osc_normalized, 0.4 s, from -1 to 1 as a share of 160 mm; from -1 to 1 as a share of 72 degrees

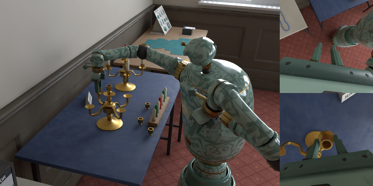R 541 -474 176, 0 1 -100, -48 -88 0, 43. L 334 352 383, 14 -41 -90, -94 -34 1, 26. Base. Camera 813 1160 985, -28 -85 -45, -96 29 3

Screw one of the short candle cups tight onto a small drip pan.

[-0.001, 0.001, -0.004, 0.000, -0.007, 0.704, 0.23, 0.000, 0.000, 0.000, 0.000, 0.000, 0.000, 0.53, 0.000, 0.000, 0.000]
